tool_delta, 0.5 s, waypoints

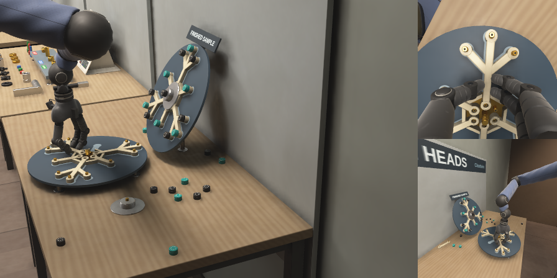R -476 766 1774, 1 100 8, 58 -7 81, 10, tips 0 -17 174, 15 17 177, -15 16 177. Base. Camera 822, -1 39 92, 100 2 0

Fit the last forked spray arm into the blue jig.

R500500499500500500509t500495500i500505500m500505500 B500500500
